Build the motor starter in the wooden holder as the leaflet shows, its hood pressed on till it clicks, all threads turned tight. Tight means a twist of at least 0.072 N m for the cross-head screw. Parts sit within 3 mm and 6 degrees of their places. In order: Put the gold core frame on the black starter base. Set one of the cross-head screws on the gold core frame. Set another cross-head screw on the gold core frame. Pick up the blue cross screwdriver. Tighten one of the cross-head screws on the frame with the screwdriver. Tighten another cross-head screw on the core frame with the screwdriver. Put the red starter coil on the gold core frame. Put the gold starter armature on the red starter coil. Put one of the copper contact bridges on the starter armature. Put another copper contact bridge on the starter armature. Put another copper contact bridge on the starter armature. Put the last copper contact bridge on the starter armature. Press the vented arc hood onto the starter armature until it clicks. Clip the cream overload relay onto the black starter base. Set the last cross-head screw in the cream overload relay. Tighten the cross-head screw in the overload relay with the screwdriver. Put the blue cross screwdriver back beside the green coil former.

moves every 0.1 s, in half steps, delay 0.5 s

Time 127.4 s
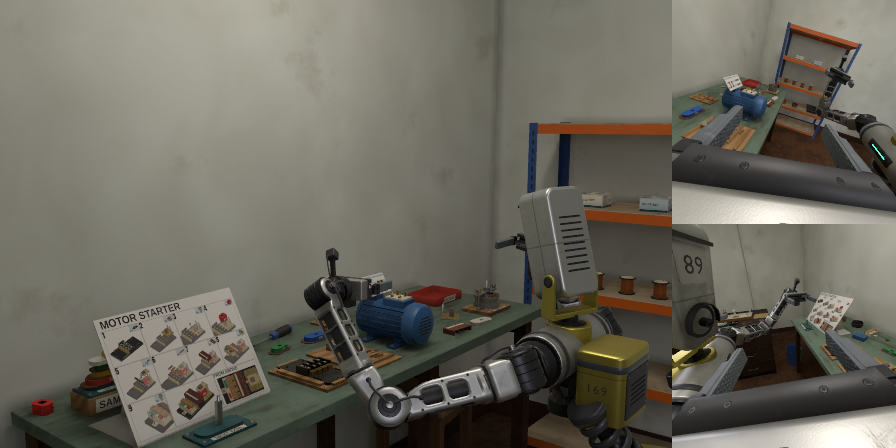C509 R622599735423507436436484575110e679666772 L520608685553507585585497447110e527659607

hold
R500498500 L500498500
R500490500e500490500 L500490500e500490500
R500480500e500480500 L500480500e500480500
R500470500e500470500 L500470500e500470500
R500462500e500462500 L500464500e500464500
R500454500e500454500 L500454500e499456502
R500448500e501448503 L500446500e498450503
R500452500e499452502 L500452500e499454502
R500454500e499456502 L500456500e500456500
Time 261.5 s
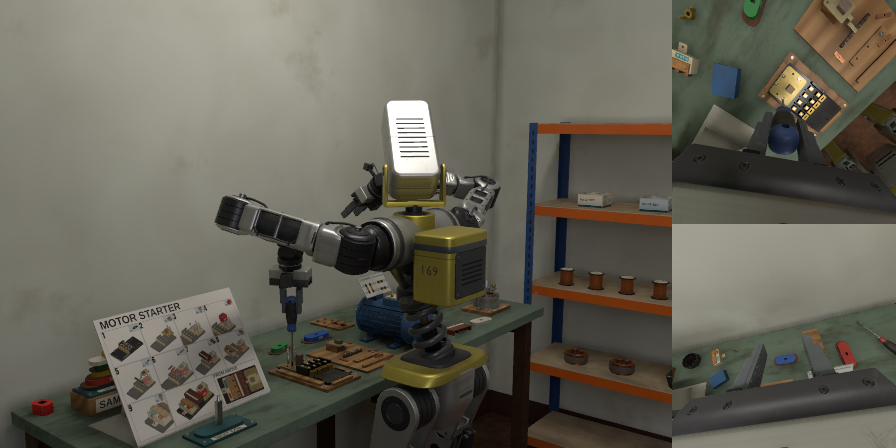C509 R509582811440562551565500576050e612563792 L468641733498600510600501507032e441562666

L500500496500382500500
L498500498502382500500e514486521
L500500498500390500500
L500506500500430500500
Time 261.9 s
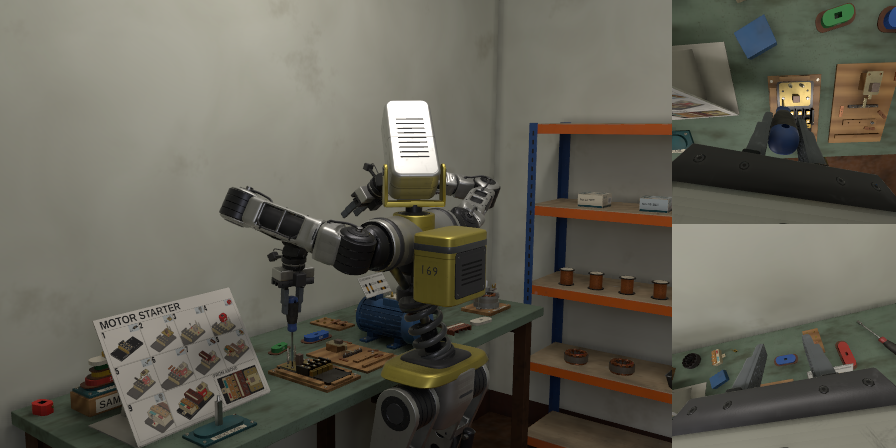C509 R509582811440562551565500576050e612563792 L467641733492599506568501573032e444558670

L500514500500482500500
L500512500500542500500
L500508500500590500500
L500508502500614500500
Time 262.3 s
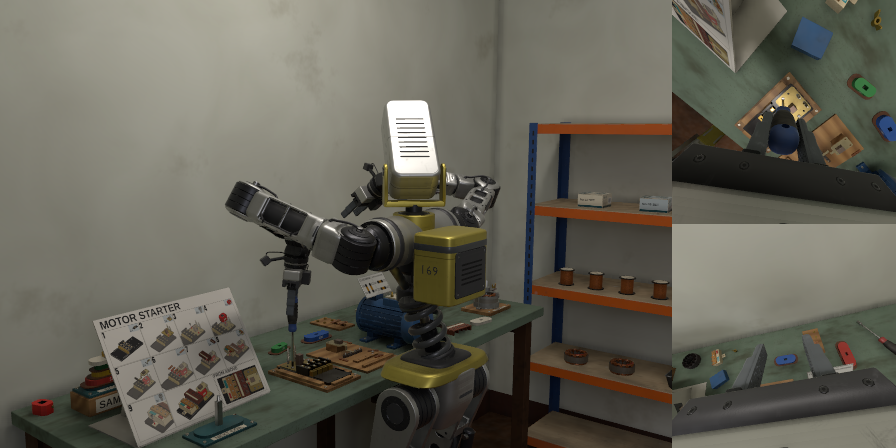C509 R509582811440562551565500576050e612563792 L468641733490599498484501599032e447555674

L500508502500618500500e488510479
L500508500500618500500
L500508500500618500500
L500508500500620500500
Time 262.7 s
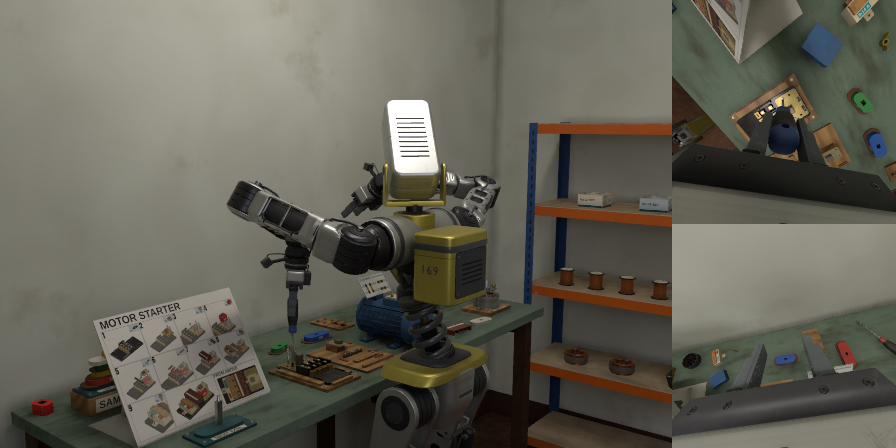C509 R509582811440562551565500576050e612563792 L468642733489599500511501599032e446556673

L502508500500620500500
L502508500500620500500
L502508500500618500500e491516487
L502508500500618500500
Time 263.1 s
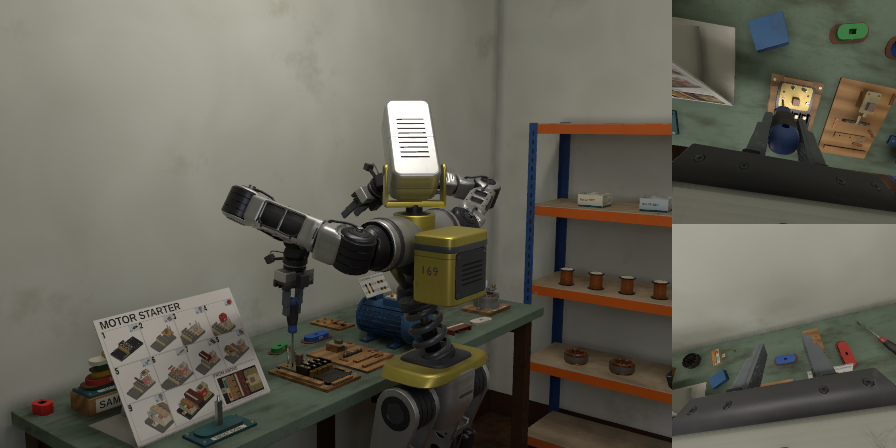C509 R509582811440562551565500576050e612563792 L468642733493599508582501557032e443559669

L502508498500618500500
L500508498500620500500
L500508498500620500500
L500508498500618500500e499516508
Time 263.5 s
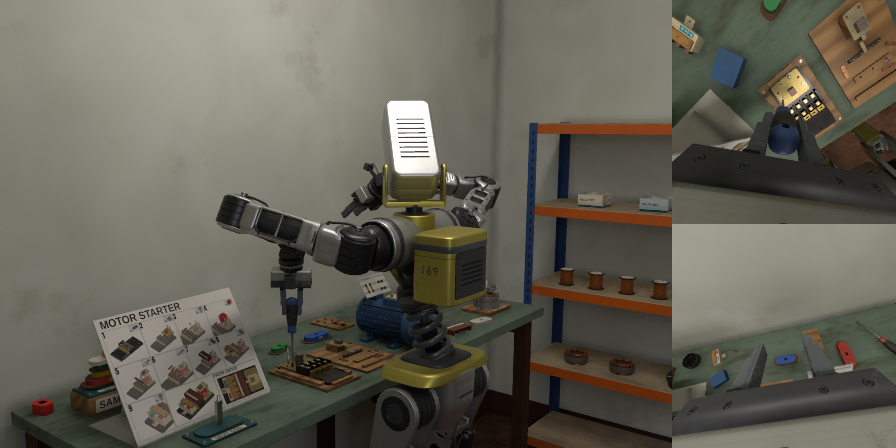C509 R509582811440562551565500576050e612563792 L468642733502599510597501476032e441563665

L500508498502618500500e501512510
L500508498502620500500
L500508498502620500500
L498508498502620500500
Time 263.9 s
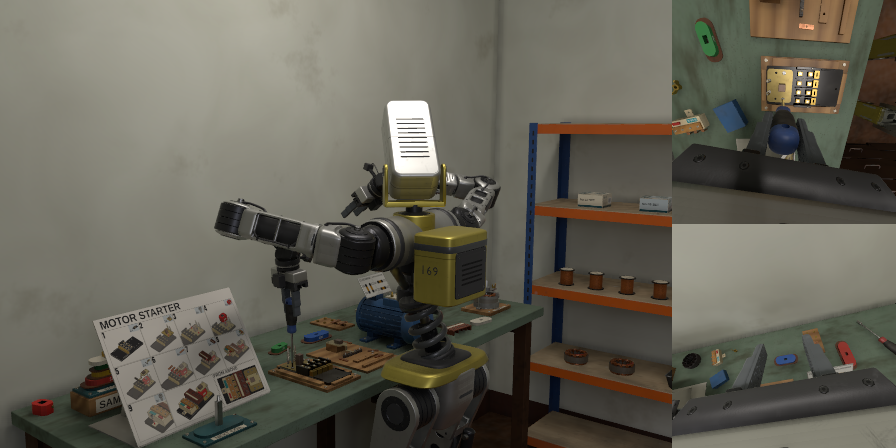C509 R509582811440562551565500576050e612563792 L468642733509599505546500411032e440567665

L498508498500618500500
L498508500500620500500e505506514
L498508500500614500500e507502517
L498508500502574500500
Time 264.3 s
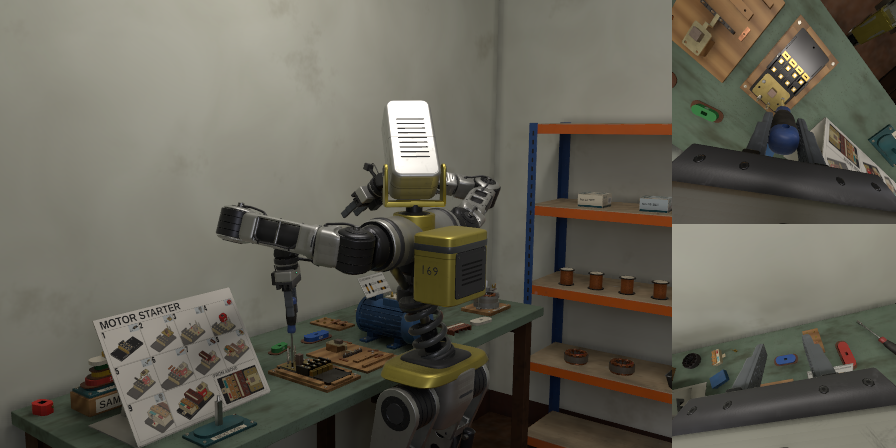C509 R509582811440562551565500576050e612563792 L469642732509600497463501407032e440570668

L500508500502532500500
hold
hold
L500504500502494498500
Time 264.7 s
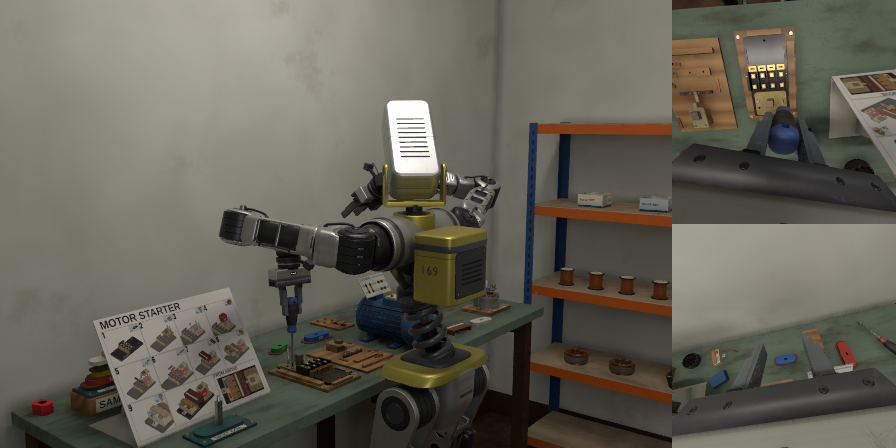C509 R509582811440562551565500576050e612563792 L468642732503599490405500469032e442571672

L500502500502484498500
L500496500502486500500
L502492500500494500500
L500492500
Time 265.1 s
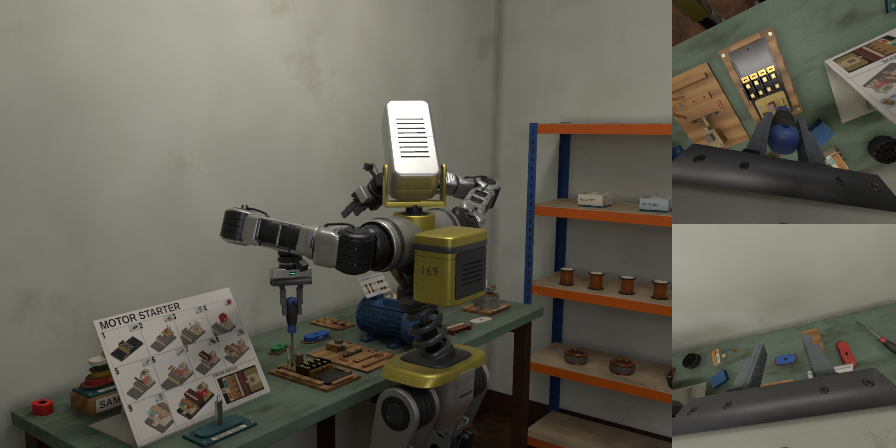C509 R509582811440562551565500576050e612563792 L468642732503599490403500474032e442571672

L500496500
hold
hold
L500484500
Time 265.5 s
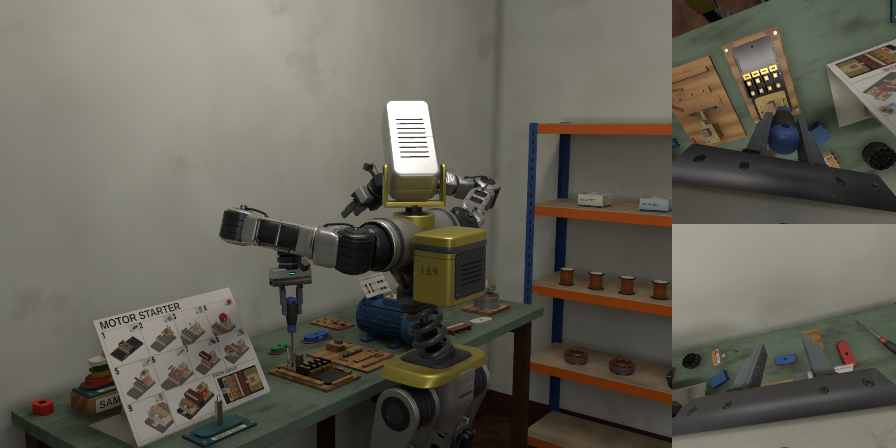C509 R509582811440562551565500576050e612563792 L468641732504599491406501466032e441571671

L500468500500496500500
L502446502500486500500
L504434504500470500500
L506434506500440500500
L507446509500416500500e507462492
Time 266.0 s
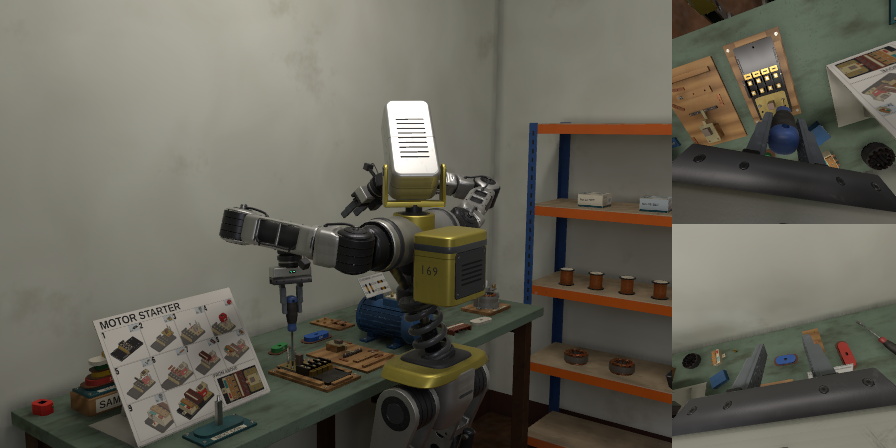C509 R509582811440562551565500576050e612563792 L468641732504599491406501467032e441570671

L509460511500404500500
L511472513500400500500
L511482513500400498500
L509488513500400498500e506476494
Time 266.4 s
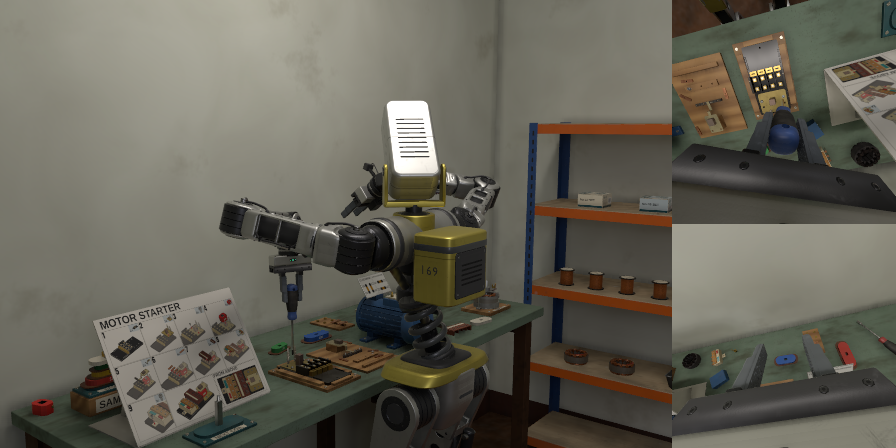C509 R509582811440562551565500576050e612563792 L469628733506600492417501445032e442564670

L507490513500400500500
L509490513500400500500
L509494513500400500500
L507498513500400500500
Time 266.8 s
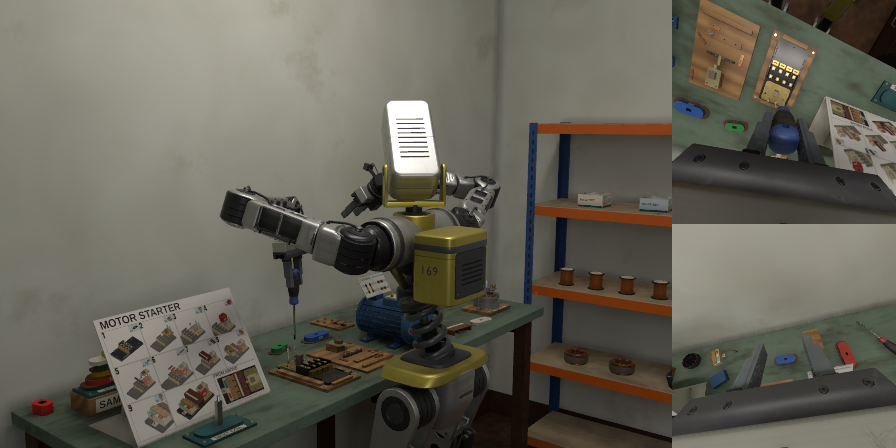C509 R509582811440562551565500576050e612563792 L471621735510599498473501404032e443558668

L505498512500400500500e518466505
L505498512500400500500
L507502511500400500500
L507504511500398500500
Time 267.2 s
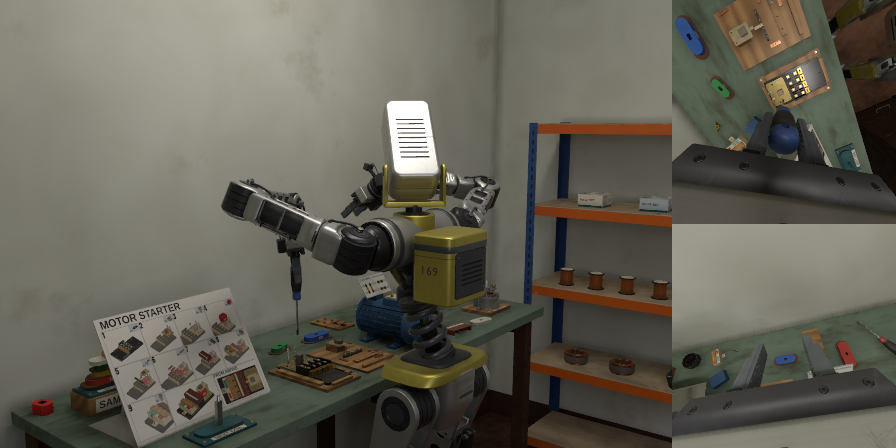C509 R509582811440562551565500576050e612563792 L473619738509599505536501407032e445553668

L505506510500398500500
L505506510500400500500e534466523
L505510508500400500500e538466525
L505512508500398500500
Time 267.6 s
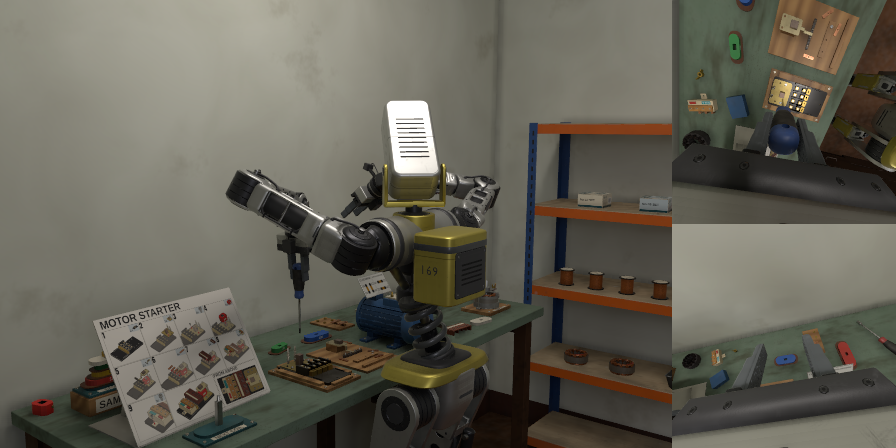C509 R509582811440562551565500576050e612563792 L474619741503599510593501463032e449546669

L505516508500398500500
L507520509500400500500
L508530507500400500500
L508538507500404500500
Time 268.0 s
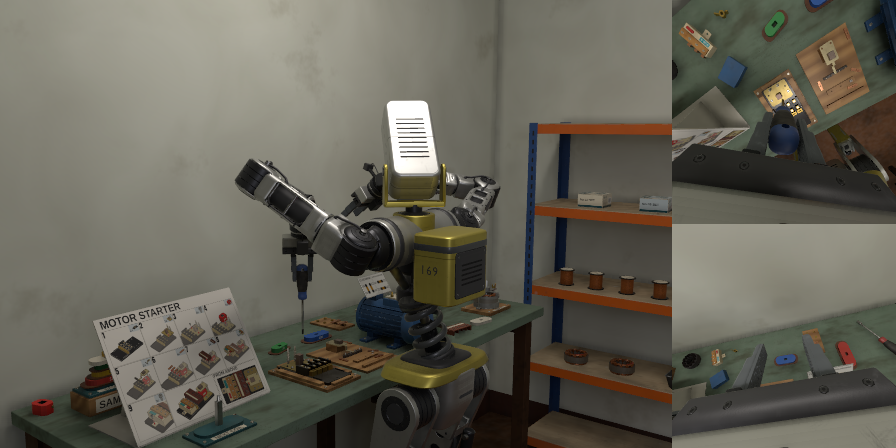C509 R509582811440562551565500576050e612563792 L475621742497599510596501527032e456540674

L506544506500424500500
L504544504500446500500
L504532502500468500500
L502516500502484500500
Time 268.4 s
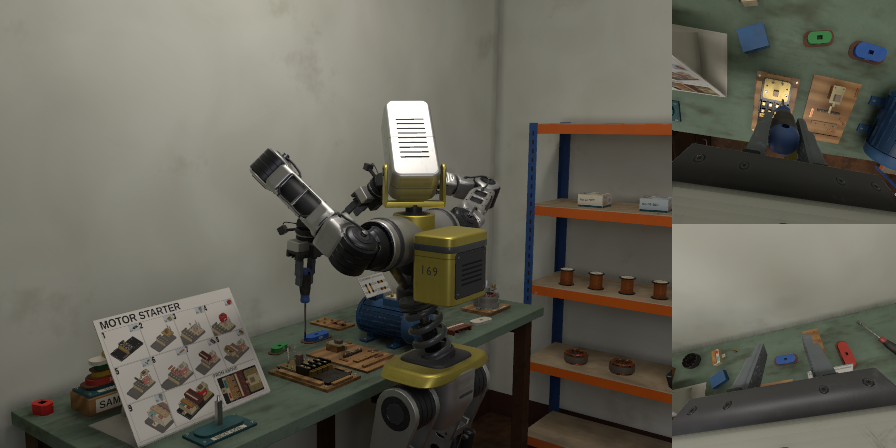C509 R509582811440562551565500576050e612563792 L477626744491599504545501589032e464537681

L500506500
hold
hold
hold
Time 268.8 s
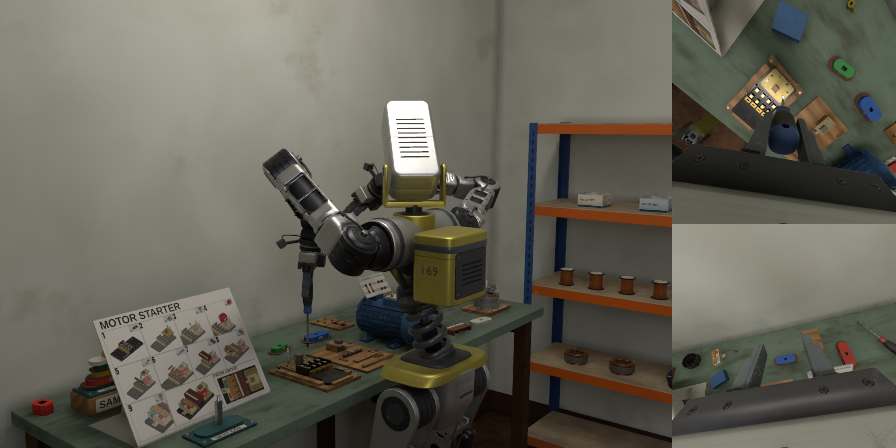C509 R509582811440562551565500576050e612563792 L478634745490599500504501600032e468539688

hold
L502506500498542500500e490506497
L502512500498582500500
L502516500500592498500
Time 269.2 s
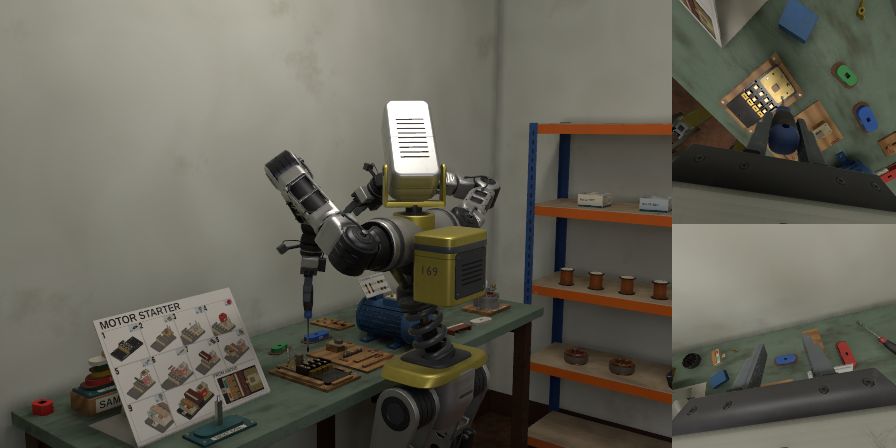C509 R509582811440562551565500576050e612563792 L478635745490599500501500600032e468539688

L500516500500578498500
L500516500500550500500
L502516500500522500500
L500516500
L500514500500508500500
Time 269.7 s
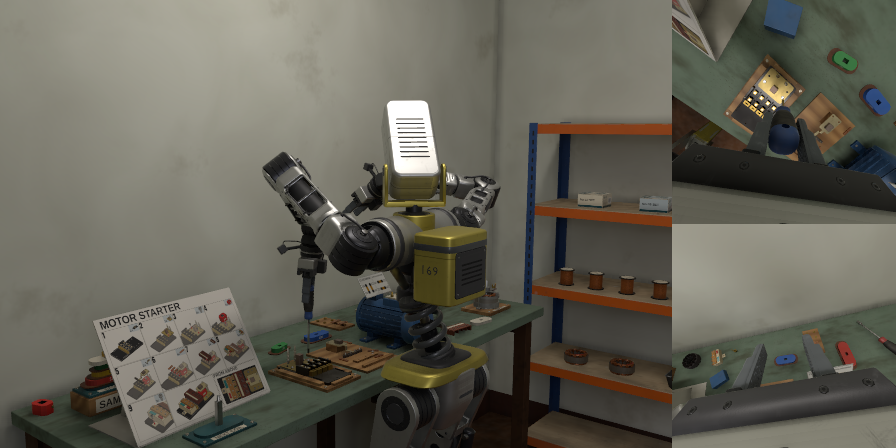C509 R509582811440562551565500576050e612563792 L478637745490599503538501592032e464542687

L500508502500546500500
L502504500500590500500
L502504500500612498500e465528479
L502504500500616498500
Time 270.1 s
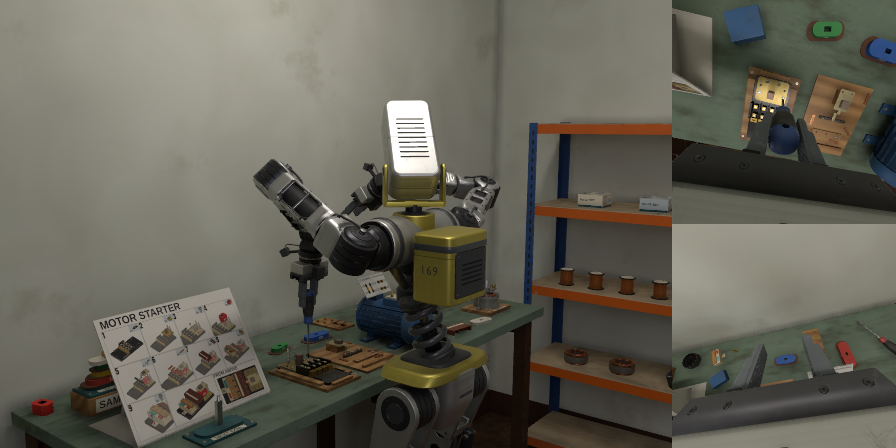C509 R509582811440562551565500576050e612563792 L478640746493600506565500576032e461545687

L502504500500616498500
L502504498500616498500
L502504498500616498500
L502504498500616498500e482536495
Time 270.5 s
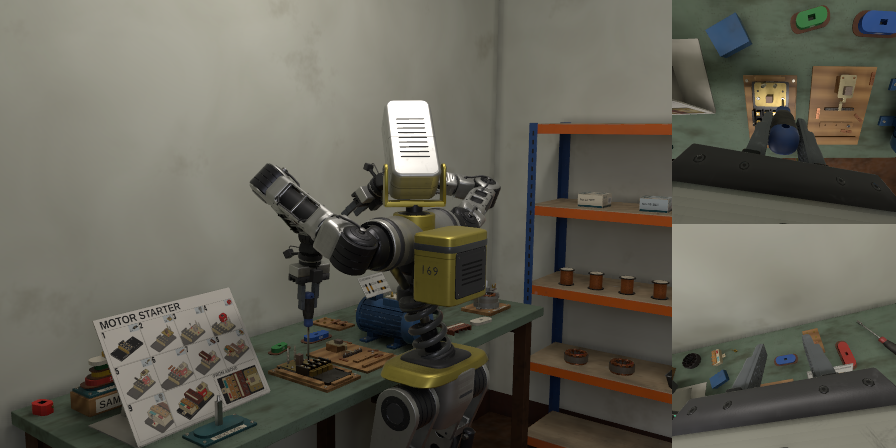C509 R509582811440562551565500576050e612563792 L478641746496600509595501532032e457549684

L502504498500616498500
L502504498500616498500
L500504496500616498500
L500504496500616498500e497526508
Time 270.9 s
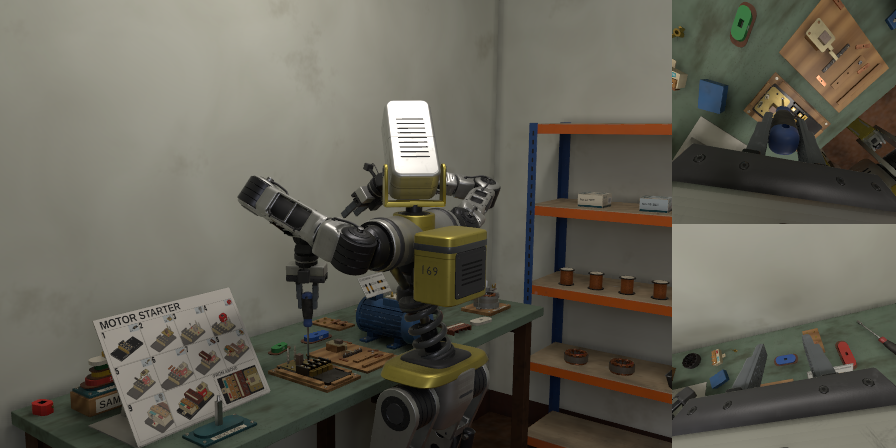C509 R509582811440562551565500576050e612563792 L479641746505600509587500451032e450557681

L500504496500616500500
L500504498500618500500
L498504498500618500500
L498504498500616498500e507514515
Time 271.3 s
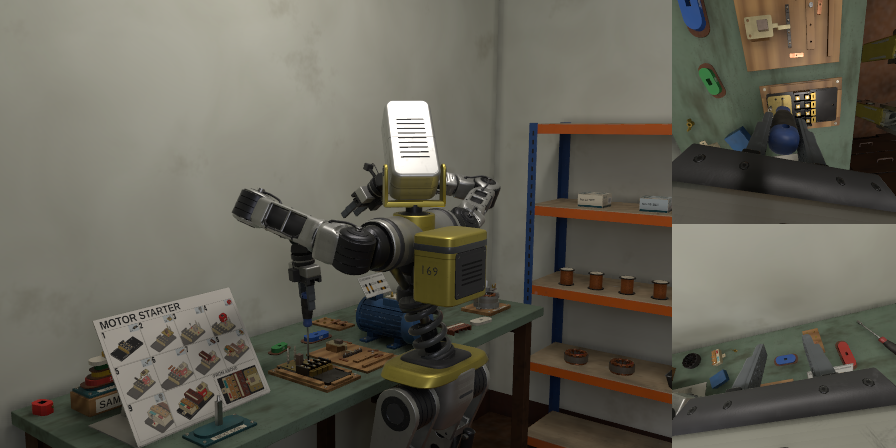C509 R509582811440562551565500576050e612563792 L479641746510599503531500405032e448564681

L498504498500616500500
L498504498500610500500
L498504500500570500500
L500504500500526500500
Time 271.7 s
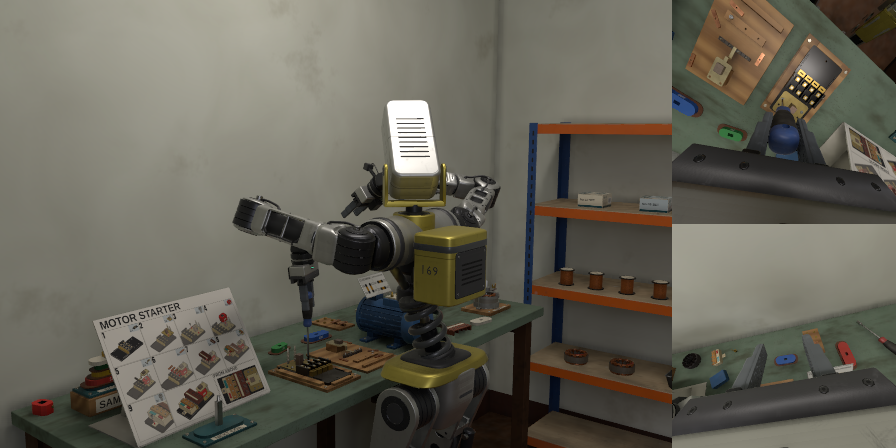C509 R509582811440562551565500576050e612563792 L479641745509599494441500420032e449568684

hold
hold
L500498500500494500500
L500492500500482500500
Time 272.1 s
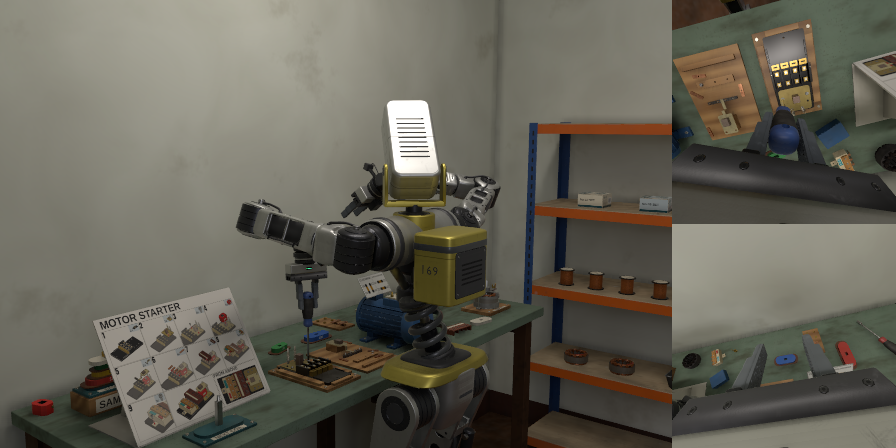C509 R509582811440562551565500576050e612563792 L479641745503599490403501475032e450570686

L500490500500444500500
L502494500500406500500e495484488
L502498500500386500500
L502500502500384500500
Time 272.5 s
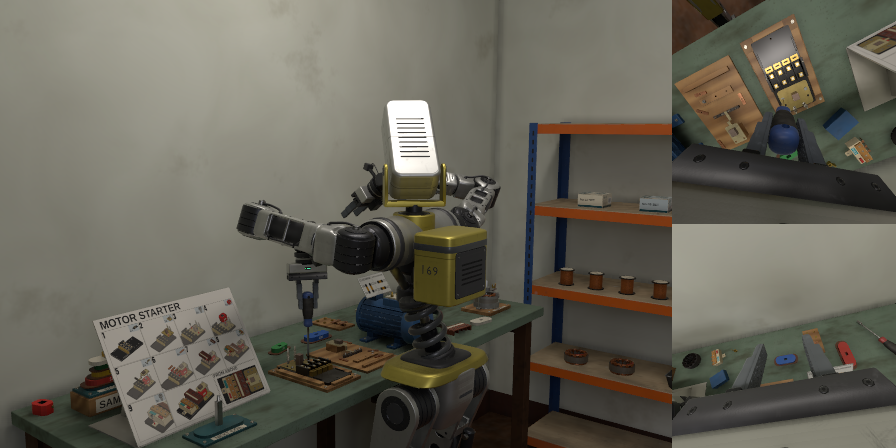C509 R509582811440562551565500576050e612563792 L479641745503599490402500479032e450570686

L500500502500384500500
L500498502500382500500e497478488
L500498502500382500500
L500500502500382500500
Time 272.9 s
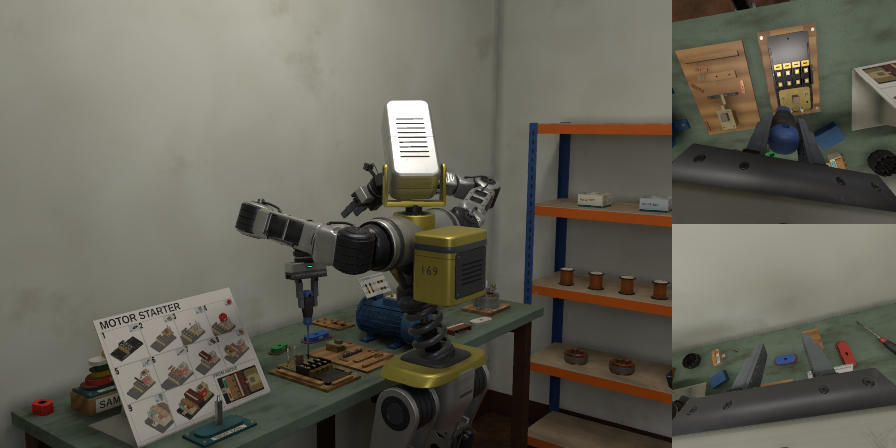C509 R509582811440562551565500576050e612563792 L479640745507599492423500436032e449567684

L500500502500382500500e506470494
L500500502498382500500
L500498502498382500500
L498498502500382500500e520460505
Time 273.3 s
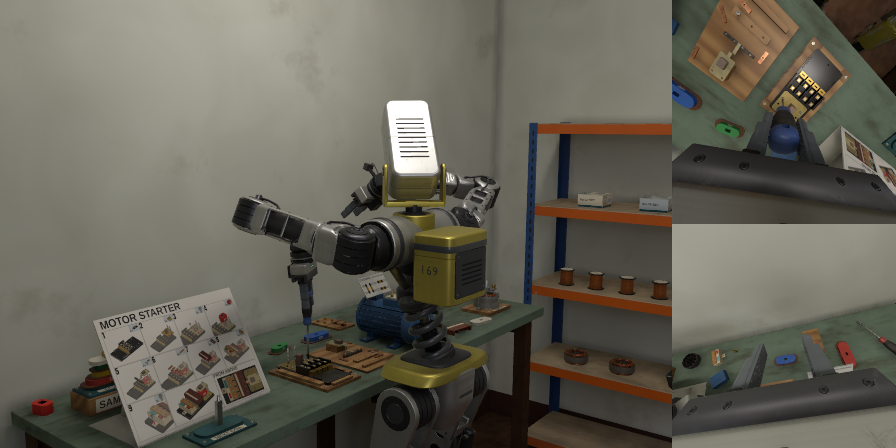C509 R509582811440562551565500576050e612563792 L479640745510599500498500400032e448563681

L498500500500384500500
L498500500500382500500
L498500500498382500500
L498498500500382502500e540462523
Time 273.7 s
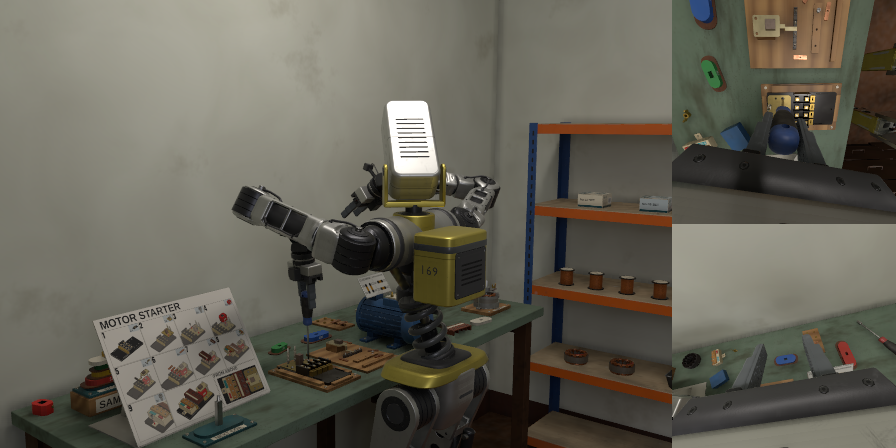C509 R509582811440562551565500576050e612563792 L479640746507600507575500433032e450557680

L498498500500382502500
L498500498500382500500
L498500498500382500500
L498500498498382500500
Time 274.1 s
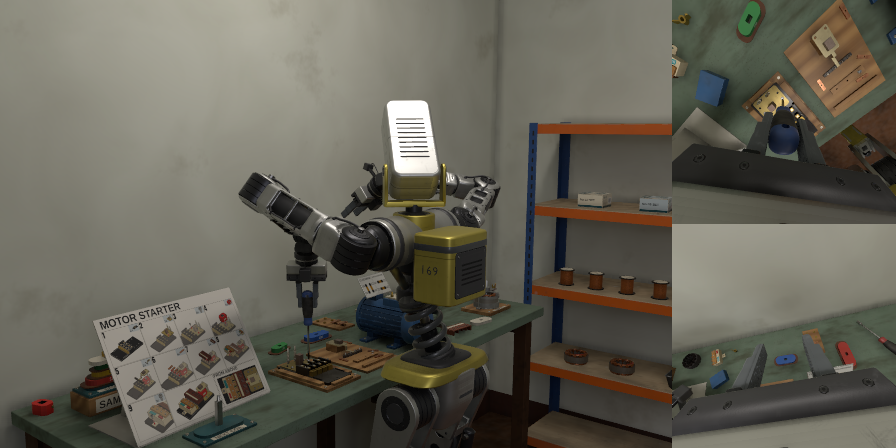C509 R509582811440562551565500576050e612563792 L479640746499600510599500513032e456549683

L500498500500382500500e515502515
L500500498500390500500e501512510
L500508498500430500500
L500514498500482500500
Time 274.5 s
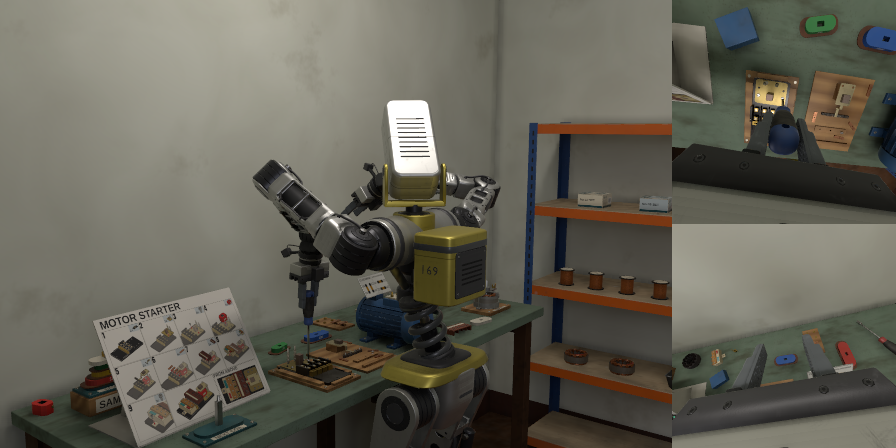C509 R509582811440562551565500576050e612563792 L478640745491600504545500589032e464543688

L502510500500544500500
L500506502500592500500
L500506502500616498500
L500506502500622498500
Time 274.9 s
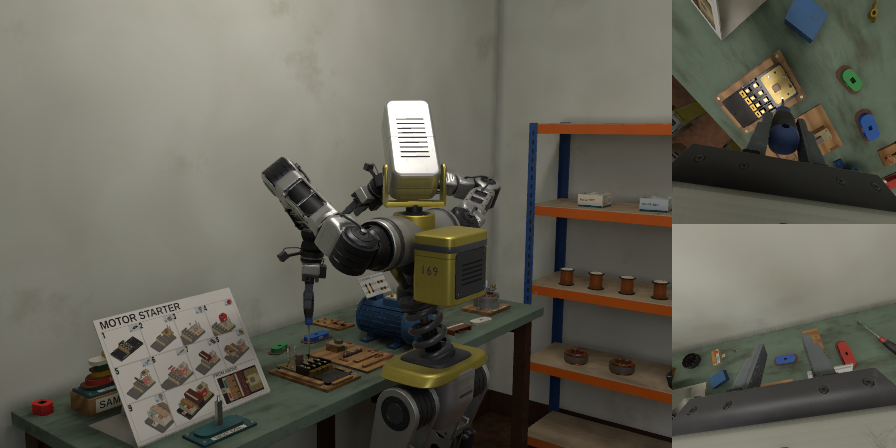C509 R509582811440562551565500576050e612563792 L478640745491600497478501597032e466544691

L502506502500622498500
L502506500500622498500
L502506500500622498500
L502506500500622498500
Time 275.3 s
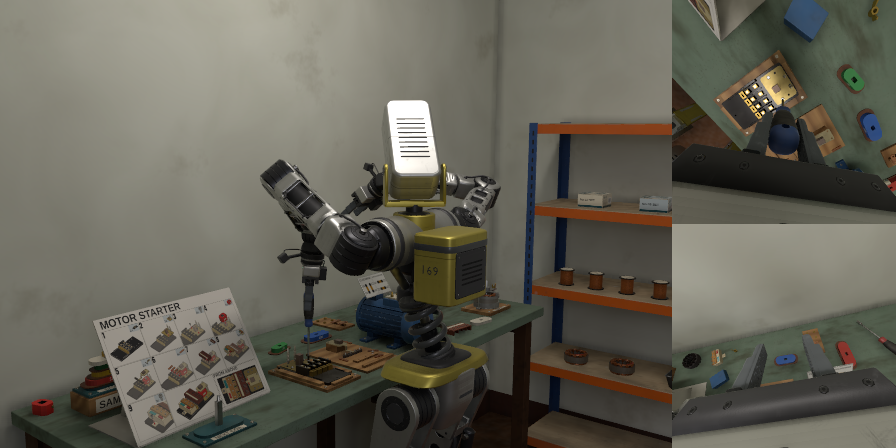C509 R509582811440562551565500576050e612563792 L478641745490599501516501599032e462546689

L502506498500622498500e471532482
L502506498500622498500
L502506498500620500500
L502506498500620500500
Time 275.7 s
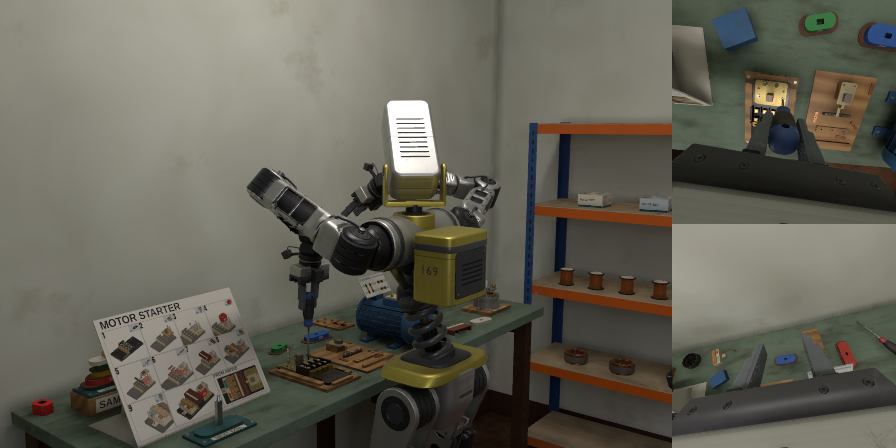C509 R509582811440562551565500576050e612563792 L478641746495600508586501551032e455552684

L500506498500622498500
L500506496500622498500
L500506496500622498500e498524506
L500506496500622500500
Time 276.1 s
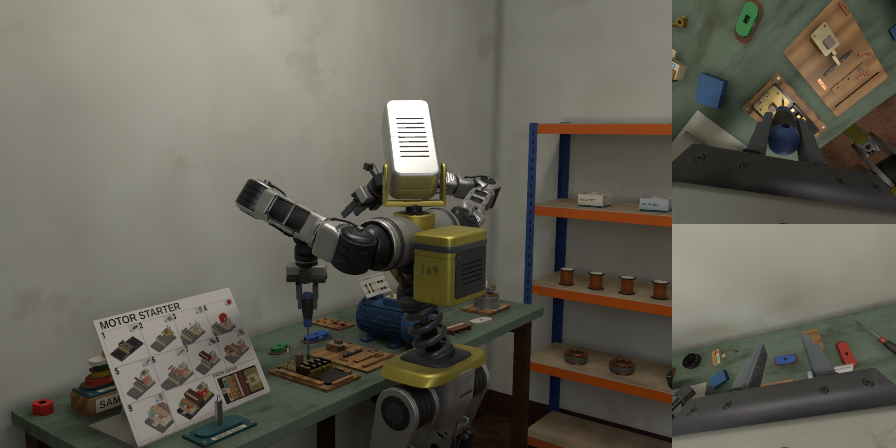C509 R509582811440562551565500576050e612563792 L479641746504600509590500457032e449558681

L500506496500622500500
L500506496500622500500
L498506498500622498500
L498506498500622498500
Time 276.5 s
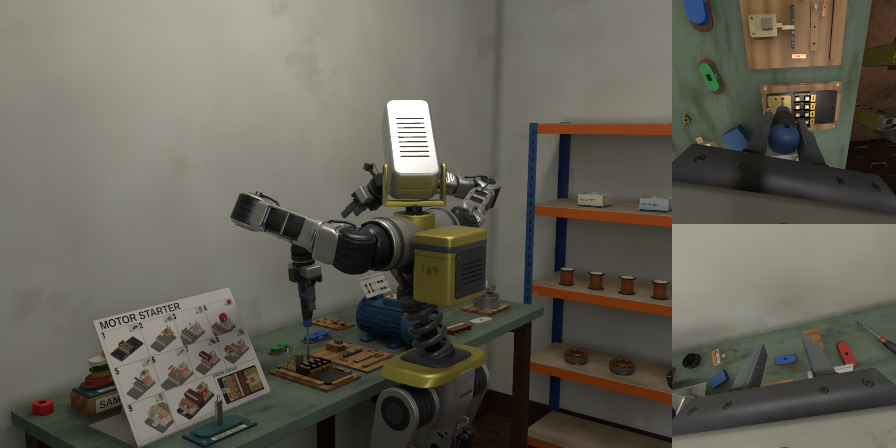C509 R509582811440562551565500576050e612563792 L479641745510599503526500403032e447565681

L498506498500620500500e507512513
L498506498500612500500
L498506500500574500500
hold
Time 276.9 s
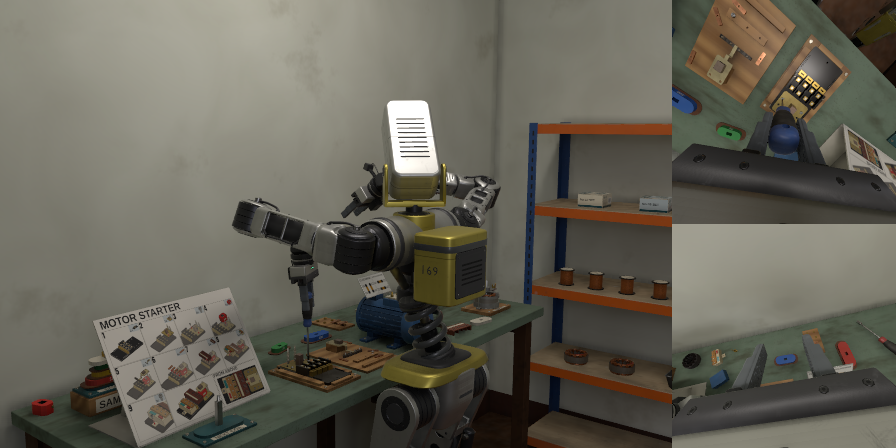C509 R509582811440562551565500576050e612563792 L479641745509599495452500412032e448569683

hold
hold
L500498500500496500500
L500492500500484500500
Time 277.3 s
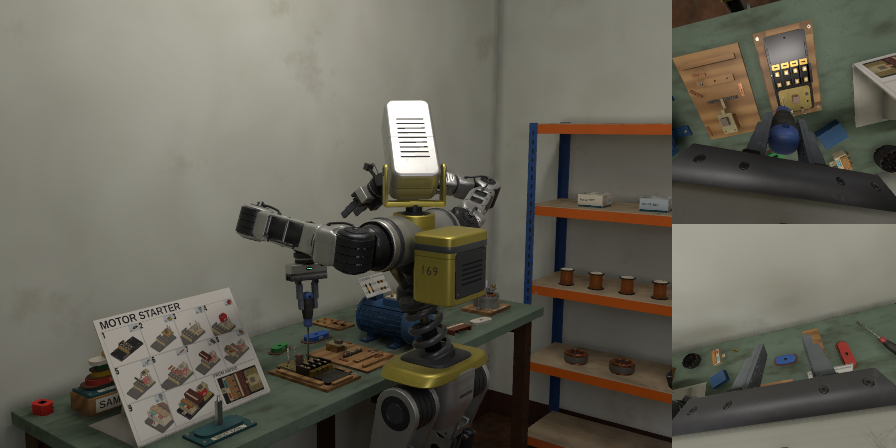C509 R509582811440562551565500576050e612563792 L479641745503599490403500477032e450571686

L500490500500446500500e497488492
L500494500500406500500e495486490
L502498500500386500500
L502500502500384500500
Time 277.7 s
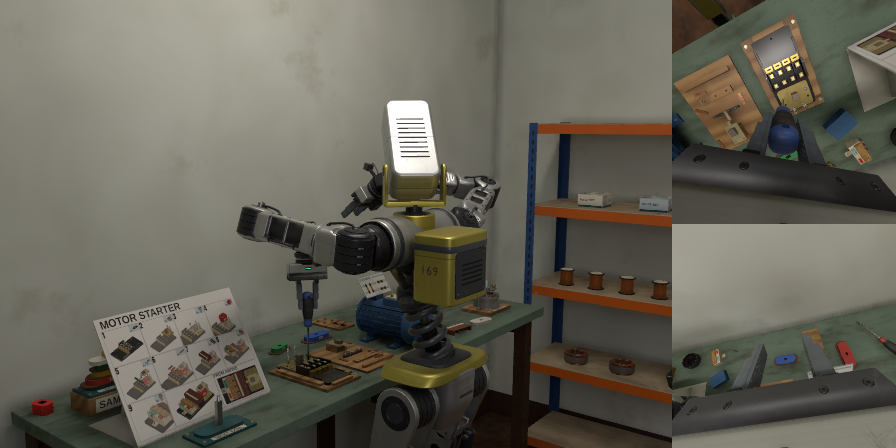C509 R509582811440562551565500576050e612563792 L479641745503599490403500476032e450571686

L502500502500384500500
L500500502500382500500e493478481
L500500502500382500500
L500498502500382500500
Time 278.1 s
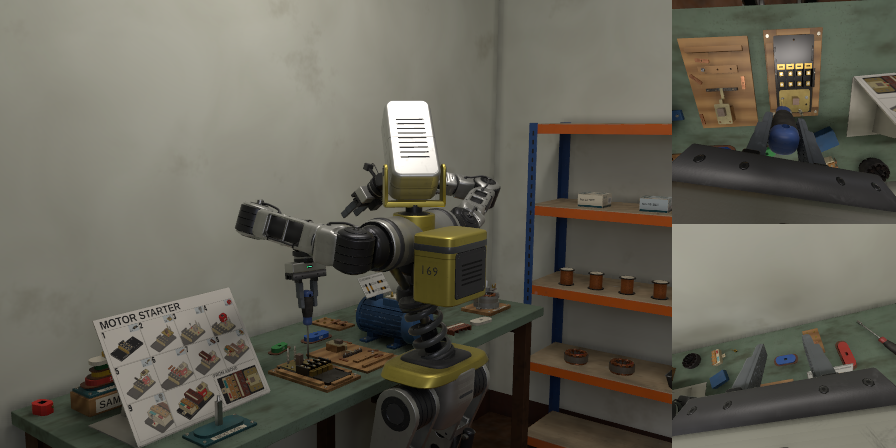C509 R509582811440562551565500576050e612563792 L479640745508599493431500428032e449569684

L500500502500382500500
L498500502500382500500e508466497
L498500502498382500500
L500498502498382500500
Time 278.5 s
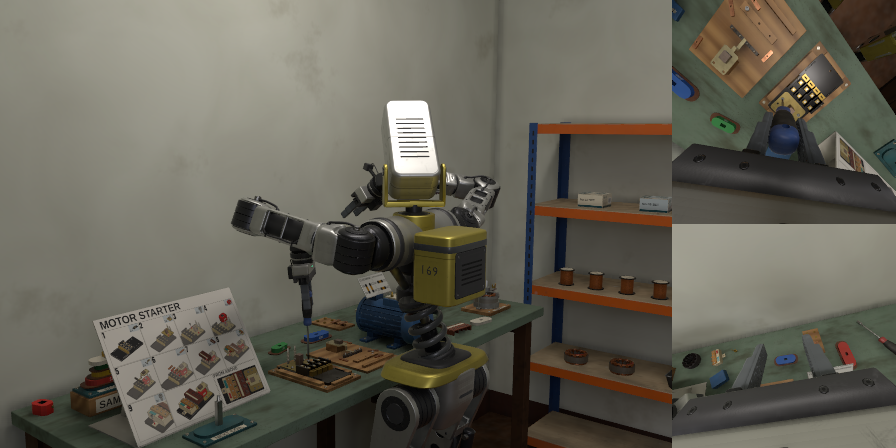C509 R509582811440562551565500576050e612563792 L479640745511599501509500400032e447565681

L500498500498382500500
L498498500500382502500
L498500500500382502500e531464518
L498500500500384500500
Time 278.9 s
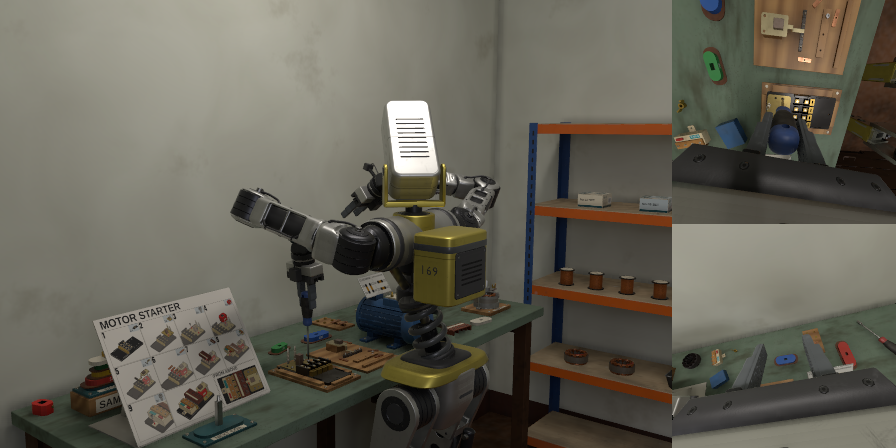C509 R509582811440562551565500576050e612563792 L479640746505599509587500451032e449559680

L498500498500382500500
L498500498498382500500e536470523
L498500498498382500500
L498498500500382500500
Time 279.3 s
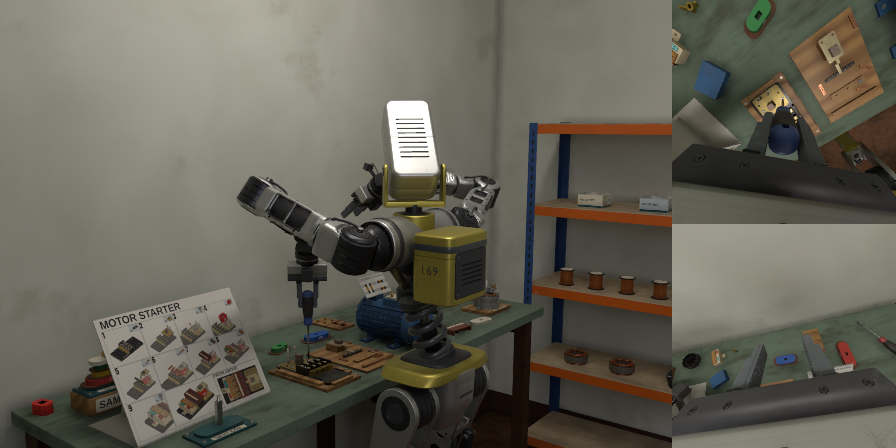C509 R509582811440562551565500576050e612563792 L479640746497600509597500524032e454552683

L500498498500382502500
L500500498500390502500
L500508498500430500500
L500514500500482500500e492516503
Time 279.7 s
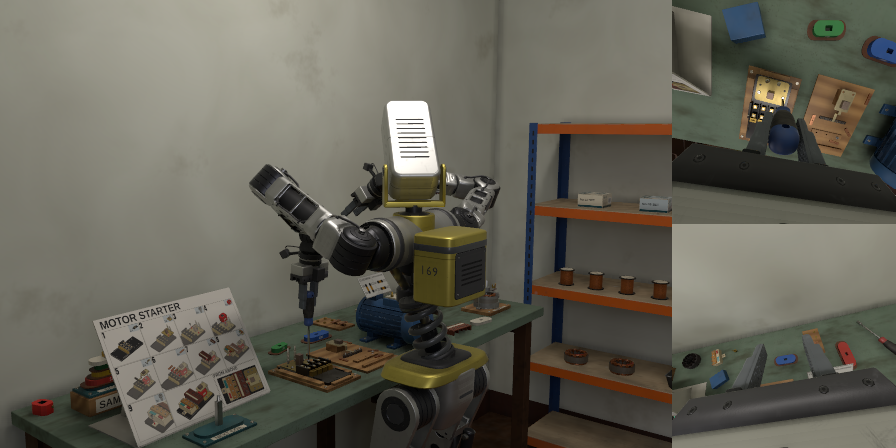C509 R509582811440562551565500576050e612563792 L478640745491600503536501593032e461546687

L500510500500544500500e473524492
L500506502500592498500
L500506502500616498500
L502506502500622498500
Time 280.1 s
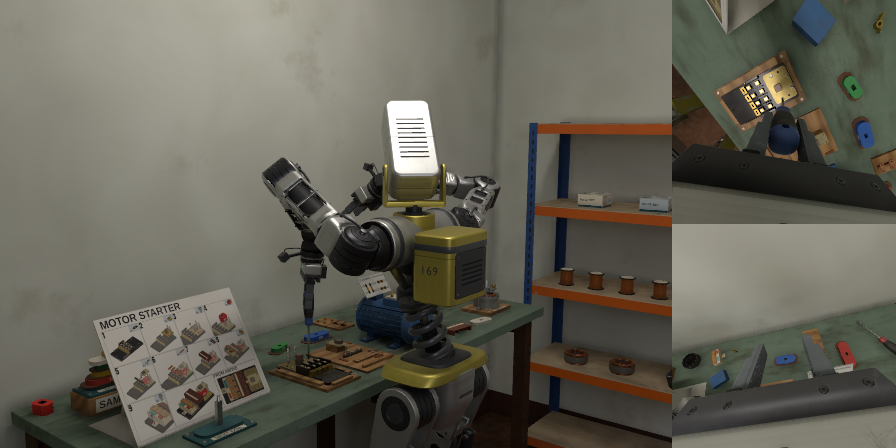C509 R509582811440562551565500576050e612563792 L478641745491599497474501597032e467544691

L502506500500622498500
L502506500500622498500
L502506500500622498500
L502506500500622498500e471528480
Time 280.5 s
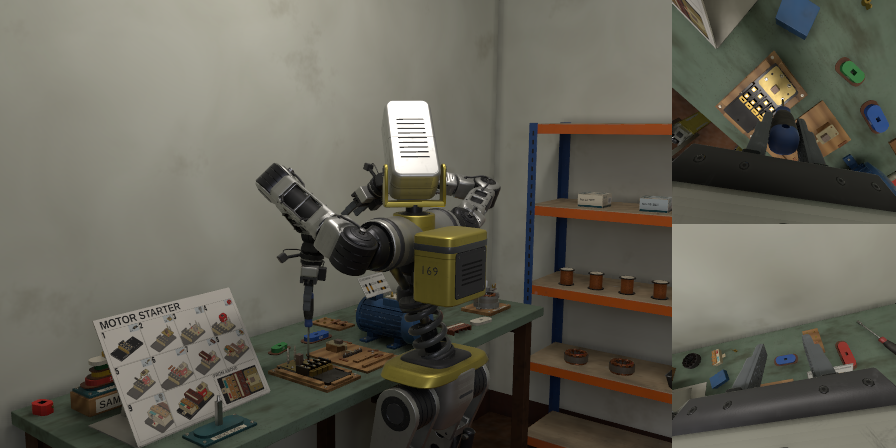C509 R509582811440562551565500576050e612563792 L478642746490599503537501593032e461548688

L502506498500622498500
L502506498500622500500
L502506498500622500500
L502506498500622498500
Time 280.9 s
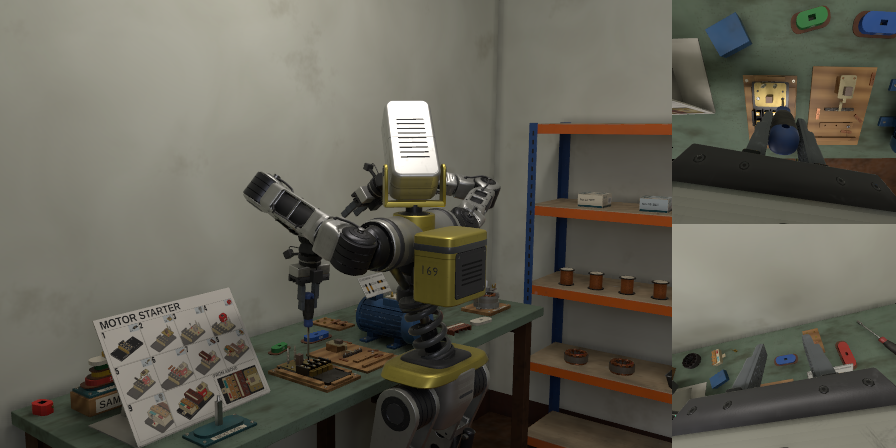C509 R509582811440562551565500576050e612563792 L478642746495600509591501542032e454553684

L500506498500620498500
L500506496500620498500e494528504
L500506496500622500500
L502506496500622500500
